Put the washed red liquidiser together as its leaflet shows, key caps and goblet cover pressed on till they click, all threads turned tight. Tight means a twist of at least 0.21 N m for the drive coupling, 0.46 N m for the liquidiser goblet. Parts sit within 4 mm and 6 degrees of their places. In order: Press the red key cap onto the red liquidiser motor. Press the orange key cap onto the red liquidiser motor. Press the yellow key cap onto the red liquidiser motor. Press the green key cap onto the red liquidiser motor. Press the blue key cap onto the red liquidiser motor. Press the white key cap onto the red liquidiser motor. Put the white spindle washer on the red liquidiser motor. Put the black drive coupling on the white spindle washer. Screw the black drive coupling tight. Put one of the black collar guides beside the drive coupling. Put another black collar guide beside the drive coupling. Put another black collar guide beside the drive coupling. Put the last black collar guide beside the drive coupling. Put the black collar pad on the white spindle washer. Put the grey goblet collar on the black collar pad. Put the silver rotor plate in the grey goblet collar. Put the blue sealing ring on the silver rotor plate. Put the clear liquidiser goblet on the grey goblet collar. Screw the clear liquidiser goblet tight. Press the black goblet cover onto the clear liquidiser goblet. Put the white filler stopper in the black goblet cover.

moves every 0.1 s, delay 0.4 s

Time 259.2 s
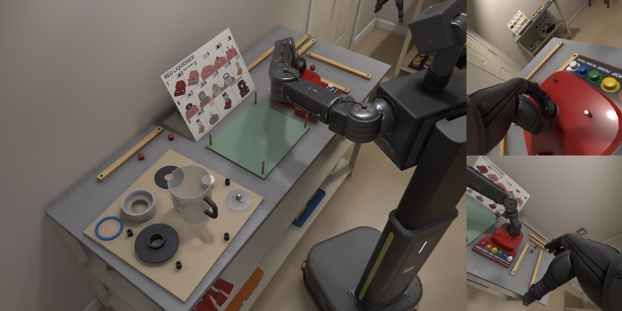C548 R633692588500600500431500573081t513490603i518589604m503590605r489590602l476588586e722666557 L563774611498600498446497416037t512485604i520435605m505435605r492466551l482467546e534713521

L500497500502454500500
Lr500500502
L500498499501488500500l500500501
hold
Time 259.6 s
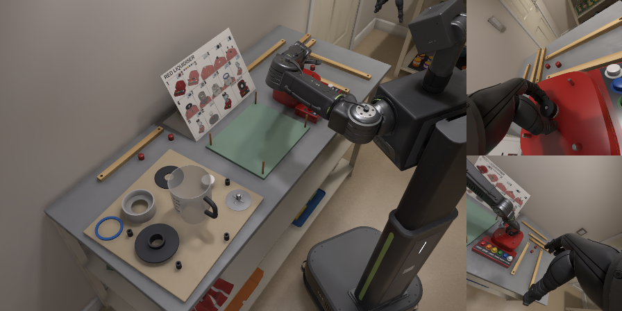C548 R633692588500600500431500573081t513490603i518589604m503590605r489590602l476588586e722666557 L563774610500600498500498400038t513486605i520436606m505436605r492466553l482467547e535705522

hold
hold
Lt500495500i500506500m500505500
hold
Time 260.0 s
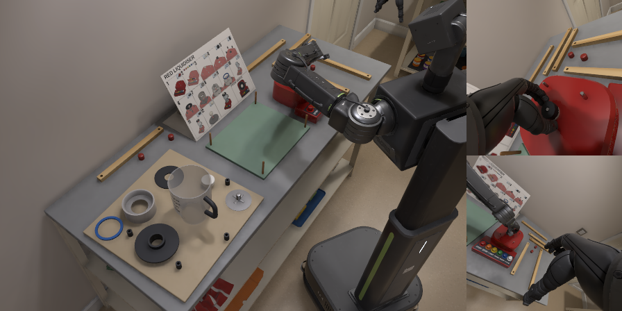C548 R634692588500600500431500573081t513490603i518589604m503590605r489590602l476588586e722666557 L563774611500600500539500408037t513486605i520436606m505436605r492466555l482468549e539703525

Lt500495500i500506500m500506500
Lt500495500i500505500m500505500
Lt500495500i500501500m500504500
Lt500493499i499505499m500503499
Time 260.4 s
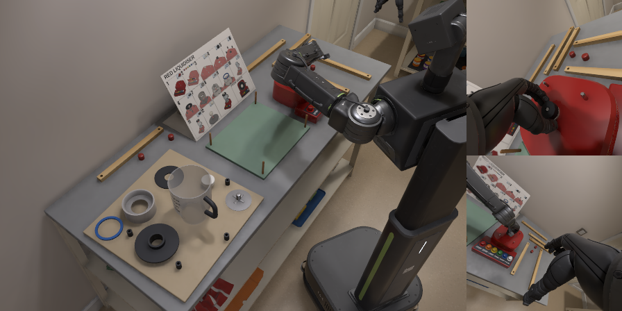C548 R633692588500600500431500573081t513490603i518589604m503590605r489590602l476588586e722666557 L563774611500600500540500408033t513484605i520439606m505438606r492466555l482468550e539703525

Lt502477492i498514496m500511495r500500498l500499499
Lt503472489i498517495m499514494l501500498
L500500499500509500500t502480493i499513496m499510496r500500497
L500500499500528500500t502483495i499512497m500508497l501500498
L500500499499546500500t502485495i499510497m500506497r500500498l500500498e486503488
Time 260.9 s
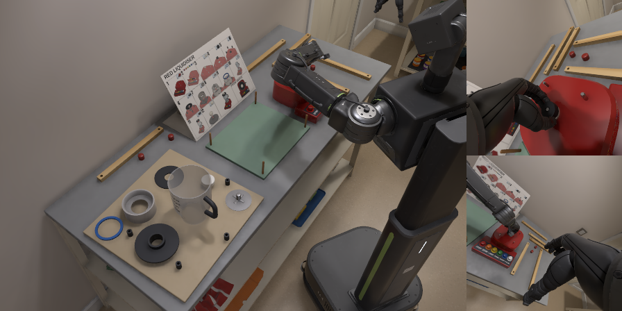C548 R633692588500600500431500573081t513490603i518589604m503590605r489590602l476588586e722666557 L563774611500600500540500408023t513479605i520442606m505443605r492466555l482467549e539703526

L500499498500557500500t501487496i499509497m500505498r500500498l500500498
L500499498501560500500t500486496i499510497m500506498r500500498l500500498
L501499498501560499500t499484495i499513496m500508497r500500498
L501499498501560499500t499475490i498519494m500512495r500500498l500499498
L502499498501562499500t498472488i498521493m500513494
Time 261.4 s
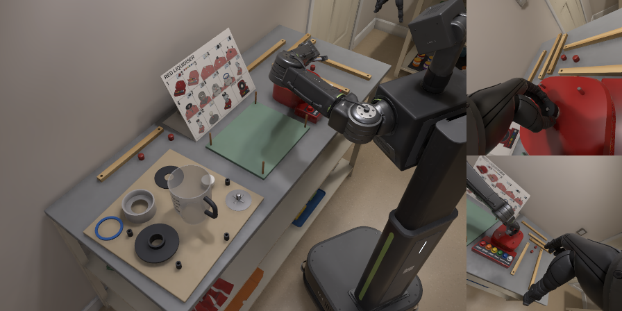C548 R633692588500600500431500573081t513490603i518589604m503590605r489590602l476588586e722665557 L563774611500600498511498401022t514478604i520441606m505444605r492466551l483467547e535704522

L502499497501561498500t496472488r499499498
L503499496501546498500t493472488i499522493m501511495l500499499
L504499495500528498500t490473489i499520495m501509496
Lt487476490i500518495m501507497r500499499
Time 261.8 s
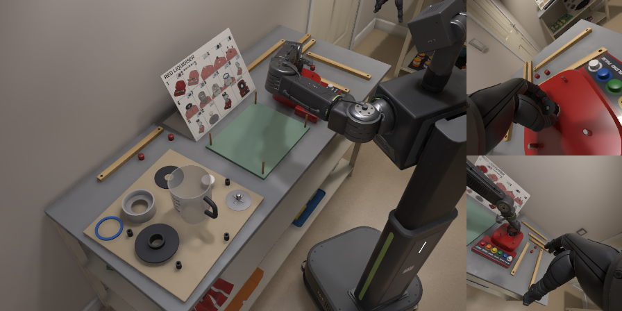C548 R633693588500600500431500573081t513490603i518589604m503590605r489590602l476588586e722665557 L562774611498600498448498414021t519477604i519440605m504446604r492466549l482467544e535715522

Lt484478491i500517495m502505497l500499499
Lt482481493i501516496m502504498r500499499
Lt483483493i501515496m502503498
Lt494492498i501508499m501502499
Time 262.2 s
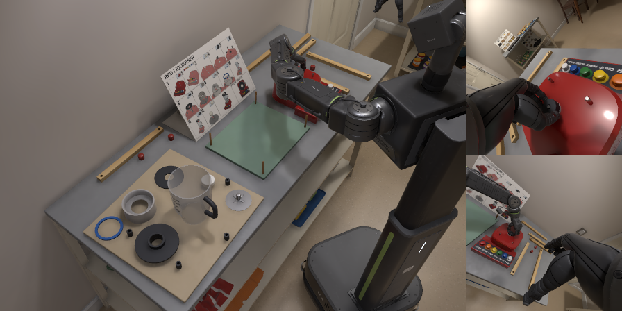C548 R633693588500600500431500573081t513490603i518589604m503590605r489590602l476588586e723665557 L562774612500600500416500446019t523476603i518439606m503448604r491465548l482466543e544719528

L504499493499501500500t502499500i500501500m500501500l500501501
L504499494499500500500t502500500i500499500m500499500
L503499495499499500500t501501500i500499500m500498500
L502499496499486500500t500501500i500499500m500497500
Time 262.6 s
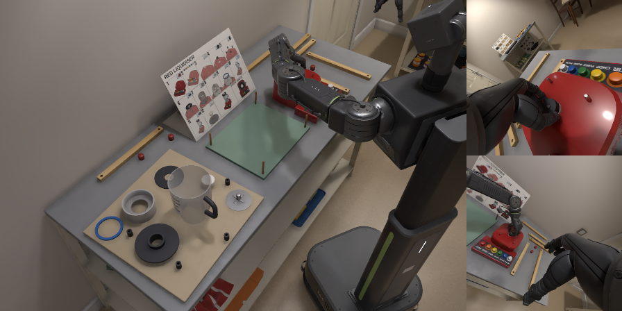C548 R633693588500600500431500573081t513490603i518589604m503590605r489590602l476588586e723665557 L562774612500600500415500447021t521476604i518439606m504447604r492464547l482465542e544719528

L501499497499465501500t500502500i500498500m500497500e475488483
L501498496500448501500t496507500i500494499m501490500r500500501l501501502
L501499496501441499500t493507501i501497500m501488501r500502505l501501503
Re498500501 L502499497502444498500t492506501i502500500m502492501r500501504e488460492
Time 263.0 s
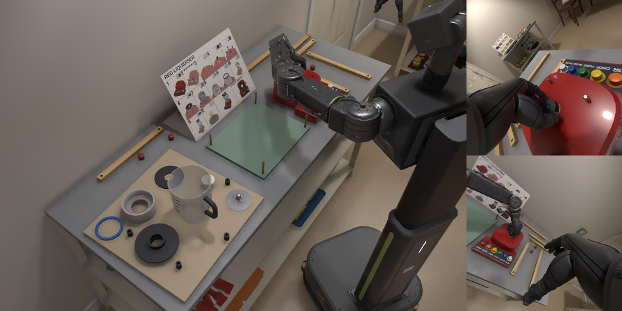C548 R633692588500600500431500573081t513490603i518589604m503590605r489590602l476588586e723665557 L562774612500600500415500447024t523478604i518436606m503447604r492464547l481466543e544719528

L502499498502461497500t494503500i502503500m502498501l500501504
L502499498502478498500t496501500r500500505
L501499498l500500503
Lt498500500
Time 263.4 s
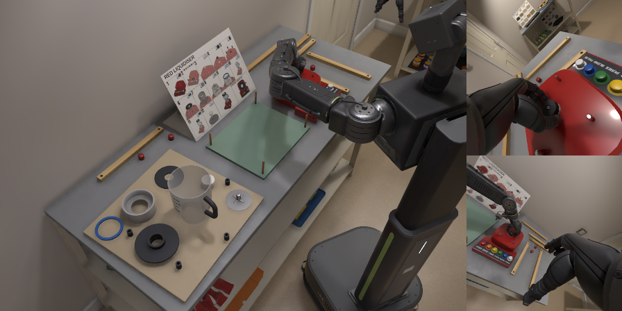C548 R634692587500600500431500573081t513490603i518589604m503590605r489590602l476588586e722666557 L562774611497600498448497415036t520483604i518432606m503437604r492465548l482467545e535713522

hold
hold
hold
Lt500495500i500506500m500505500
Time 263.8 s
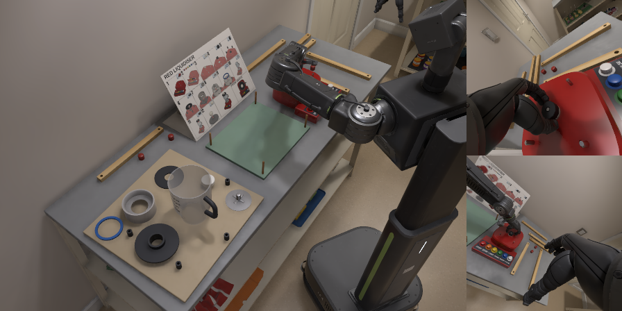C548 R634692588500600500431500573081t513490603i518589604m503590605r489590602l476588586e722666557 L563774611500600500479500402038t514486605i520435606m505435605r492466554l482467549e534705521

hold
Lt500495500i500506500m500505500
Lt500496500i500506500m500505500
Lt500496500i500501500m500505500
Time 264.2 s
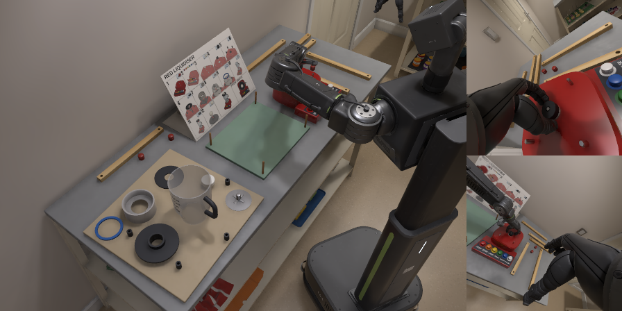C548 R633692588500600500431500573081t513490603i518589604m503590605r489590602l476588586e722666557 L563774611500600500480500402036t513485605i520436606m505436605r492466555l482467550e534705521

Lt500493499i499505499m500504499
Lt502476492i498514496m499510496r500500498l501500499
Lt503471489i498516495m499512494l501500498
L500499499499508500500t503475491i498514495m500510495r500500497
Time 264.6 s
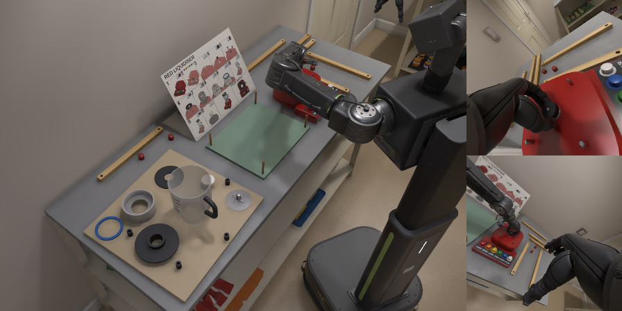C548 R633692588500600500431500573081t513490603i518589604m503590605r489590602l476588586e722666557 L563774611500600500480500402026t513481605i520441606m505442605r492466555l482467550e534705521

L500499499499523501500t504477492i498515495m500510496l501500498
L500499499499537501500t503479493i498514496m500509497r500500498l500500498
L500499499500546500500t502482495i498513497m500508498r500500498
L501499498500549499500t498484495m500505498r500500498l500500498
L501499497501551499500t496485495i499512497r500500498
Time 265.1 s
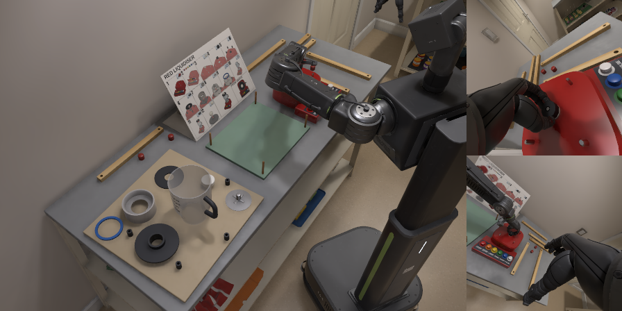C548 R633692588500600500431500573081t513490603i518589604m503590605r489590602l476588586e722666557 L563774611500600499473499404022t513478604i520442605m505445604r492466552l483467547e534707521

L503499496501543499500t494486496i500512497m501503499r500500498l500499498
L504499496501529499500t493486496m501502499r500500498
Lt496485495i500518495m501503499r500499498
L504499493t500488497i500514497m500501500l500499499
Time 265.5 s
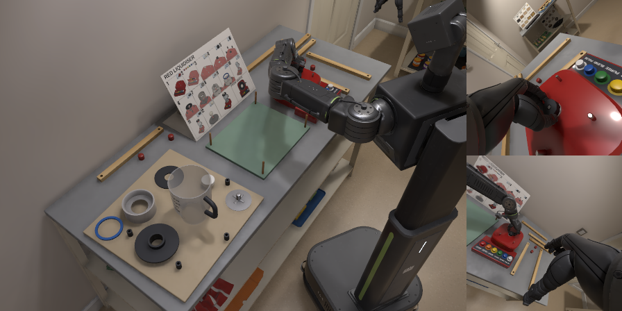C548 R633692588500600500431500573081t513490603i518589604m503590605r489590602l476588586e722666557 L562774612499600499429498429021t518477604i519440606m504448604r492466550l482467545e538717524

Lt501490497i500512497m500499500
Lt500492498m500498501r500499499l500499499
Lt502493498i500508498m500500499
Lt501498500i501503500m501500500
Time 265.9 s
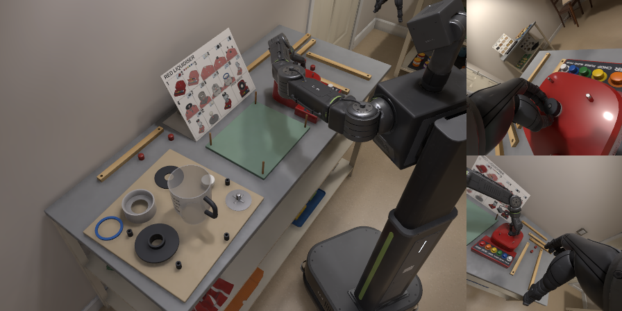C548 R633693589500600500431500573081t513490603i518589604m503590605r489590602l476588586e722666557 L562774613500600500415500448016t511474603i519441606m505450603r492466548l482466544e544719528

L503499493499500500500t500501500i501500500m501500500r500501501l500501501
L503499493499499500500t500501500i501499500m500499500
L503499494499494501500t500502500i500499500m500498500
L503499494499475502500t500502500i500498500m501497500e479491487
L503499495499455502500t500506500i500496500m501491501r500500501l500500501e469479478
L502499495500443500500t501508500i501494499m501486501r500500503l501501503e470466479
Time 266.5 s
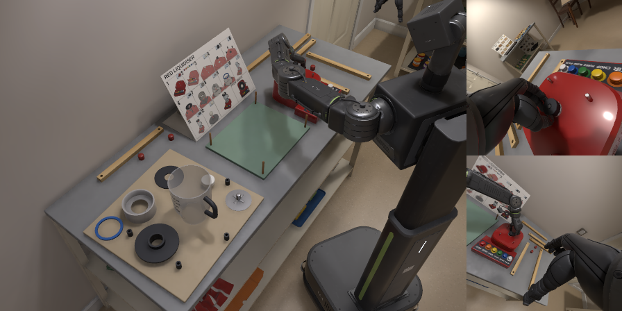C548 R633693588500600500431500573081t513490603i518589604m503590605r489590602l476588586e723666557 L562774613500600500415500448019t511476604i518439606m504449604r492465547l482465543e544720528

L502499496502440499500i501498499m502486501e483459488
L501500497502451498500i501501500m501492501l500500502e495463497
L502500498502470498500t501502501m500499501r500500502l500500501
L501499499i501502500l500500501
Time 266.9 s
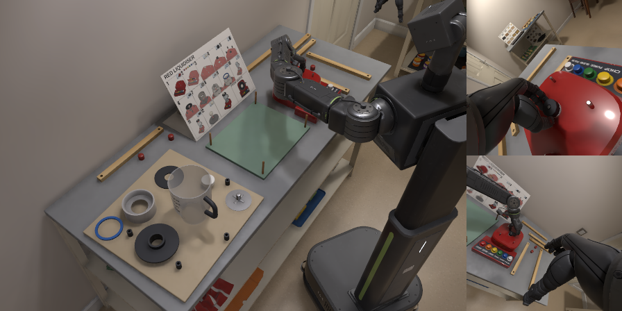C548 R633692587500600500431500573081t513490603i518589604m503590605r489590602l476588586e723666557 L562774612498600498434497425028t511480604i518435606m505443604r492466549l481466544e536714523

Lm500502500l500500501
Lr500500502l500500501
L500499498l500500501
Lt500497500i500503500m500503500r500500503l501501502
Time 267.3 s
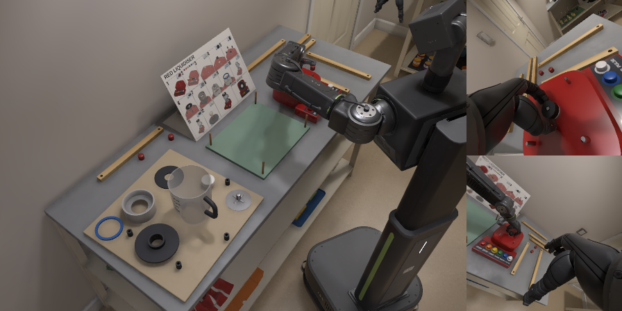C548 R633692588500600500431500573081t513490603i518589604m503590605r489590602l476588586e722665557 L563774611500600500478499402039t512485604i519434606m505434605r492466552l482467547e535705522

Lt500495500i500505500m500505500
Lt500494500i500505500m500505500
L500499499500499500500t500495500i500506500m500505500l500500501
Lt500495500i500505500m500505500
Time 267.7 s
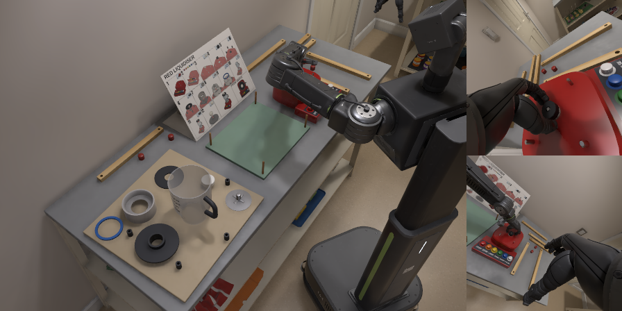C548 R633692588500600500431500573081t513490603i518589604m503590605r489590602l476588586e722665557 L563774611500600500480500402038t512486605i520436605m506435605r492466554l482467548e535704522

Lt501491498i499504499m500503499r500500499
Lt503474490i498512496m499510495r500500498l500500498
Lt505461481i497520493m499516492
L501499499500503500500t505465484i498518494m499514494r499500497l501500498
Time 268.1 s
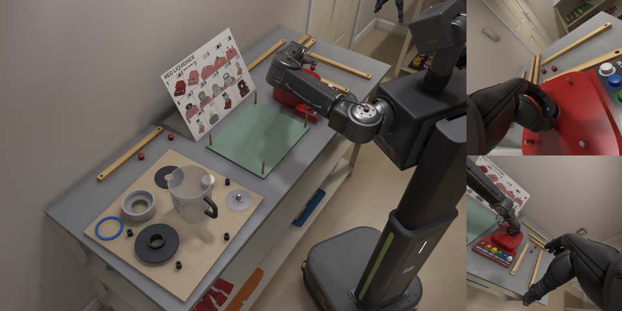C548 R633692588500600500431500573081t513490603i518589604m503590605r489590602l476588586e722665557 L563774611500600500480500402027t512481605i520441606m505441605r492466556l482468550e535704522

L501499499500516501500i497520493l501500498
L501499499500530501500t505469486i497518494m500513495r500500498
L500499499500542500500t504472489i498516495m500510496r500500498l500500498
L500499499500548499500t502478492i499513497m501507498r500500498l500500498
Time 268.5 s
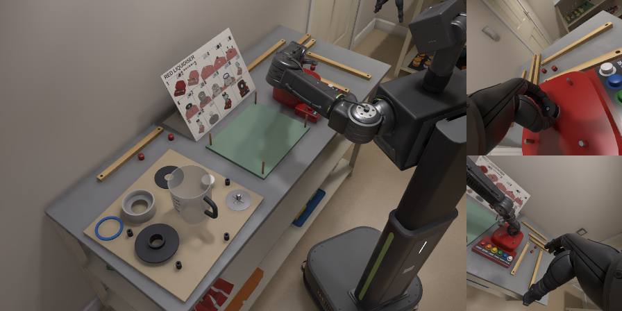C548 R633692588500600500431500573081t513490603i518589604m503590605r489590602l476588586e722665557 L563774611500600499480500402022t511477604i520442605m505445604r492466554l482467549e535704522

L501499498500551499500t497485496i500510498m501502500r500500498
L503499497501549499500t493485496r500500498l500499498
L504499496501536499500t491487496r500499498
L504500496500521499500t490488496i500511497m501500499r500499498
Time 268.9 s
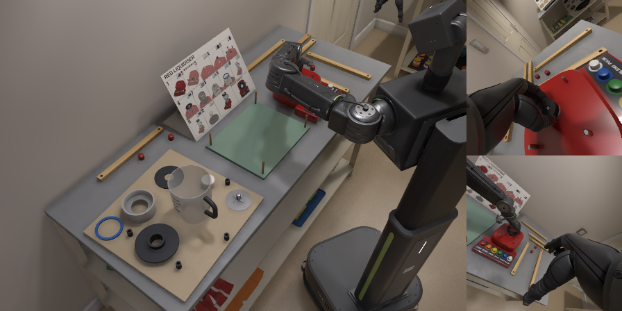C548 R633692588500600500431500573081t513490603i518589604m503590605r489590602l476588586e722665557 L562774611499600499451498413021t517477604i519441605m504446604r492466551l482467546e535713522

Lt497492497m501499500l500499499
Lt501494498i501510498m501498501r500499499
L503499493t502489497i500514497m500499501
Lt503484495i500517496m500502500l500499499
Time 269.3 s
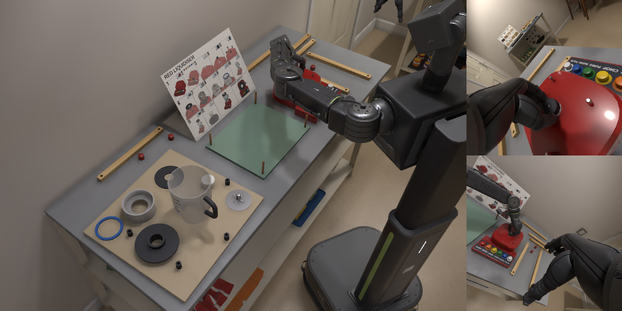C548 R633693588500600500431500573081t513490603i518589604m503590605r489590602l476588586e722665557 L562774612500600500417500445018t511474604i519439606m505448604r492466549l482466544e544719528

Li500517495m500502499r500499499
Lt503485495i500513496m500501499
L503499493t501492498i500507499
Lt501500500i500500501m500500501r500501501l500501501
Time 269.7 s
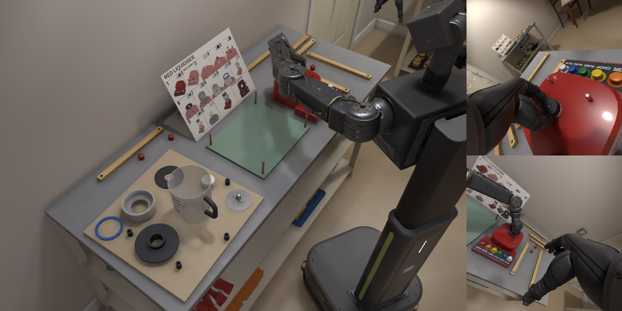C548 R633693588500600500431500573081t513490603i518589604m503590605r489590602l476588586e723665557 L562774613500600500414500448017t510474603i518440606m505448604r492465548l482465543e545719529

Lt500501500i500499500m500499500
Lt500502500i500499500m501498500
Lt500502500i500499499m501497500
Lt501503500i500499499m501496500
Lt501508500i501495499m501488501r500500502l500500501
Lt502508501i502495500m501486502r500501504l500500503
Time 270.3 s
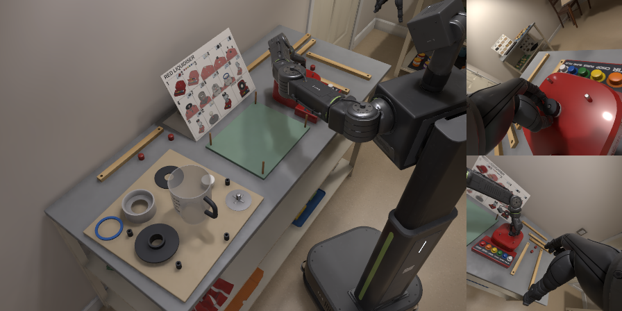C548 R633693588500600500431500573081t513490603i518589604m503590605r489590602l476588586e723665557 L562774612500600500414500448021t509476604i518437606m504448604r492465548l481466543e545719529

Lt502506501i502497500m502486502r500501503l501501502
Li501501500m501496501r500502503l501502503
L499496499t501502500i500503500m501501500r500501503l501501503
L499488499t501501500i500503500m500503500
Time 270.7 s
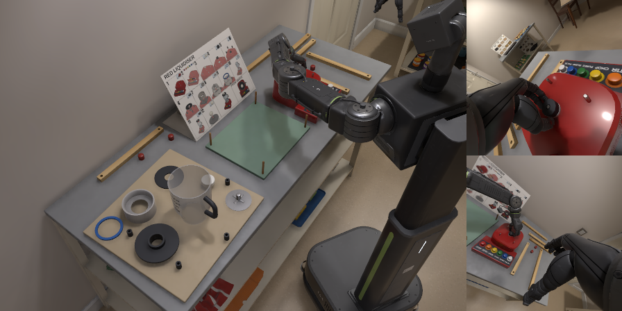C548 R633692588500600500431500573081t513490603i518589604m503590605r489590602l476588586e723665557 L563774612501600499414500449031t510481604i518434605m504440604r492465549l481466544e545719529

L499482497
L496481492501498500500r500500501l500500501e486487492
L490484483501495500500l500500501
L480488470500491500500r500499501l500500501
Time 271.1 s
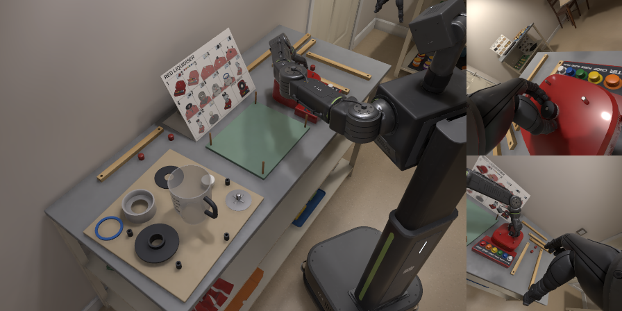C548 R633693588500600500431500573081t513490603i518589604m503590605r489590602l476588586e722665557 L563773611500600499414500449039t512486604i520435605m505434605r492467554l482467548e545719529

L471492457500487500500l500500501
L464495446500484500500
L460498440500482499500
L460499437500481499500e456491430
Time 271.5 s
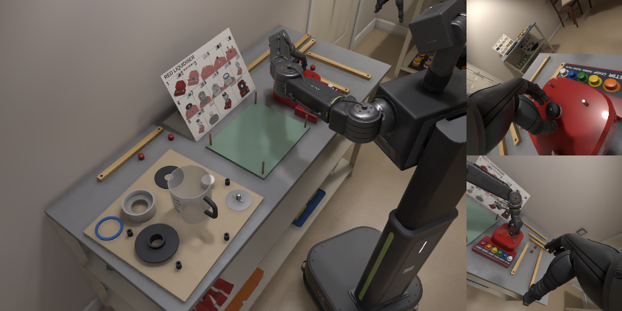C548 R634692588500600500431500573081t513490603i518589604m503590605r489590602l476588586e722666557 L561768609500600500416500446038t513486604i520435605m505435605r492467555l482467549e540716526

L460502436499481499500e464491430
L460504436499481499500e471491430
L460507436499481499500
L461509436499480499500
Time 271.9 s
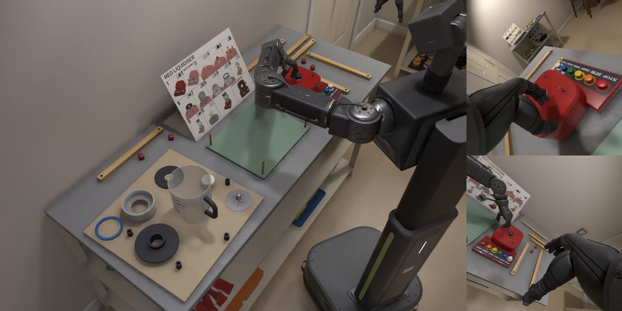C548 R633692588500600500431500573081t513490603i518589604m503590605r489590602l476588586e722666557 L548767591499600500428500431038t513486605i520435605m505435605r492466555l482467550e520712503

L462511436499480500500
L462512436499480500500
L463512436499481500500
L463512436499481500500
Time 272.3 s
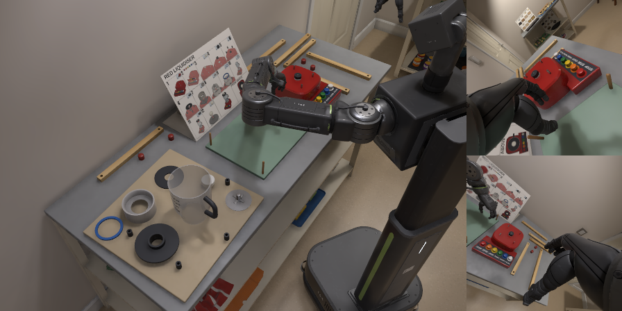C548 R633692588500600500431500573081t513490603i518589604m503590605r489590602l476588586e722665557 L536768573500600500442500418038t513486605i520435605m505435605r492466555l482467550e512710486

L464512436500481500500
L465511435500480500500
L466511435500480500500
L467511435499480500500
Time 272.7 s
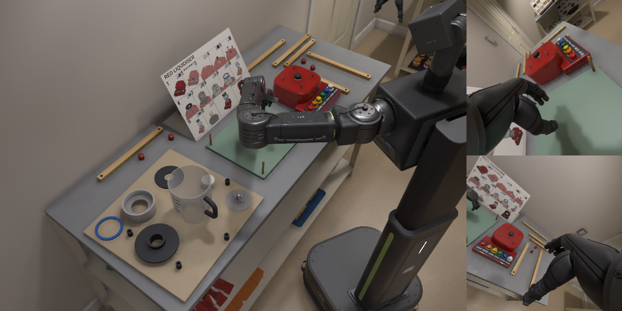C548 R633692588500600500431500573081t513490603i518589604m503590605r489590602l476588586e722665557 L522772550500600500464500407038t513486605i520435605m505435605r492466555l482467550e510710458

L467511435499480500500e524499446
L467511435499479500500e527500449
L470510438499480500500e527500455
L474509443499482500500e525499462
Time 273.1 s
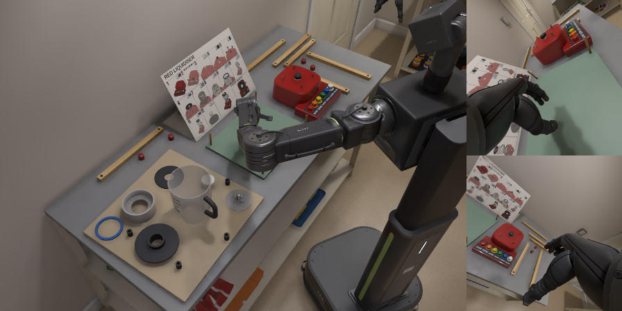C548 R633692587500600500431500573081t513490603i518589604m503590605r489590602l476588586e722665557 L511776530500600500486501401038t513486605i520435605m505435605r492466555l482467550e515710437

L479508453500486500500
L484507464500489501500
L490504477500493501500
L495502487
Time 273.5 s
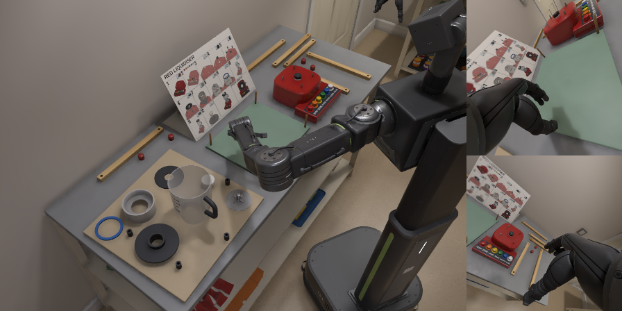C548 R633692587500600500431500573081t513490603i518589604m503590605r489590602l476588586e722666557 L501779512500600500505500400038t513486605i520435605m505435605r492466555l482467550e521710424

hold
hold
hold
hold
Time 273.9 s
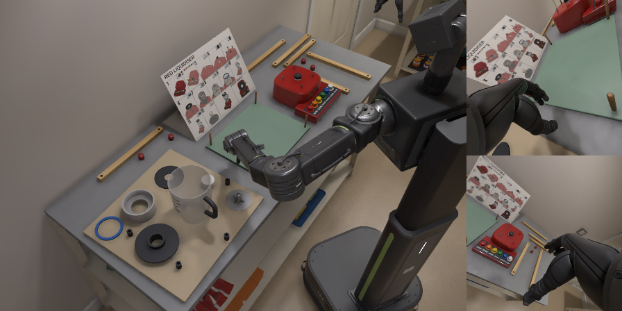C548 R633692588500600500431500573081t513490603i518589604m503590605r489590602l476588586e722666557 L496782501500600500517500402038t513486605i520435605m505435605r492466555l482467550e527709416

L501499500
hold
L501499501
hold
hold
L502499500
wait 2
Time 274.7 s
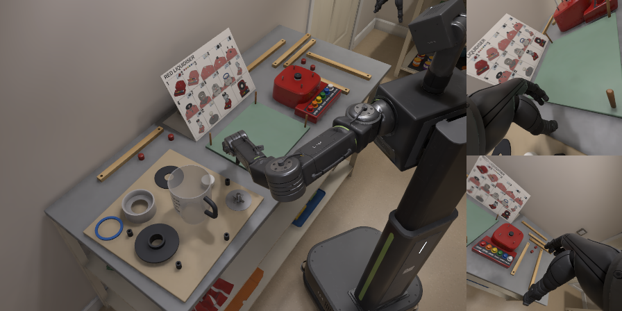C548 R633692588500600500431500573081t513490603i518589604m503590605r489590602l476588586e722666557 L495782500500600500518500402038t513486605i520435605m505435605r492466555l482467550e527709416

hold
L498500492500498500500t500499500i500501500m500501500
L494502484500495500500t501488498i500506499m500506499r500500499l500500499
L489504473500492500500t500498500i500502500m500502500r499500500l501500500
L485506466500489500500t501490499i500505500m500505499
L484507463500488500500t499503501i500499501m500500501r500500501l500500501
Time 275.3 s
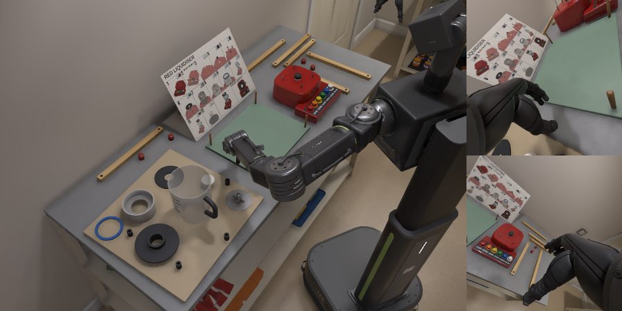C548 R633692588500600500431500573081t513490603i518589604m503590605r489590602l476588586e722666557 L496782501500600500518500402038t513486605i520435605m505435605r492466555l482467550e527709416

L484508464500489500500e515502487
L489510474500492500500e509504492
L494512485m500499500
L498510494t500501500
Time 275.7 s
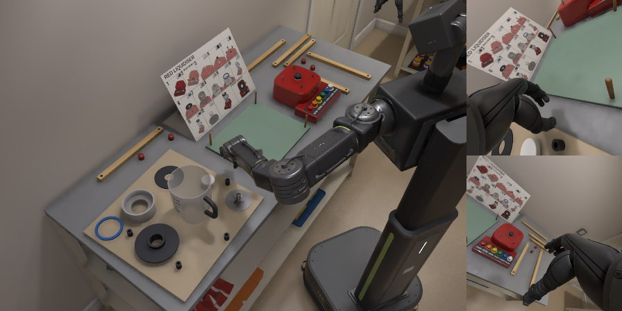C548 R633692588500600500431500573081t513490603i518589604m503590605r489590602l476588586e722666557 L493783494500600500525500403029t513480604i520439605m505439605r491466555l483467550e530708412

hold
hold
hold
hold
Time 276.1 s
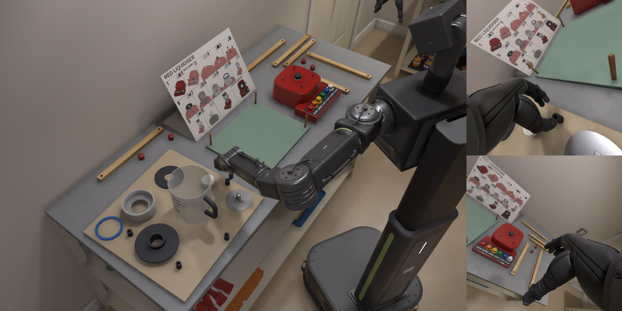C548 R633692587500600500431500573081t513490603i518589604m503590605r489590602l476588586e722666557 L488787485500600500535500406031t512482605i520438606m505438606r492466556l482467550e533709409

L501503499
L500508499
L500513499
L500515499
L501514499
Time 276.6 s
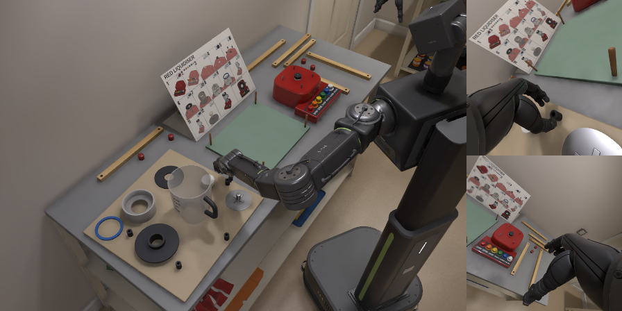C548 R633692588500600500431500573081t513490603i518589604m503590605r489590602l476588586e722666557 L488788485500600500535500406032t512483605i520438606m505438606r492466556l482467550e533709409

L501512499
L501508499
hold
hold
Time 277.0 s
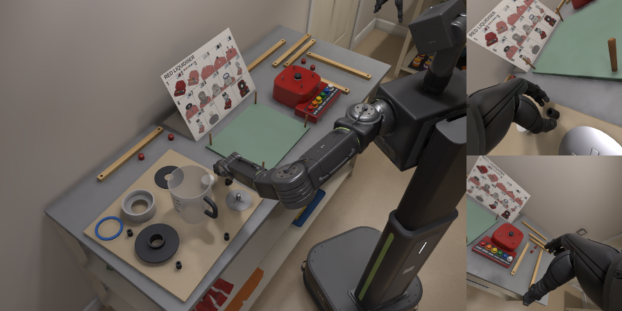C548 R633692588500600500431500573081t513490603i518589604m503590605r489590602l476588586e722666557 L488792485500600500535500406032t512483605i520438606m505438606r492466556l482467551e532710411

hold
hold
Lt500494500i500507500m500506500
Lt500488500i500512500m500512500
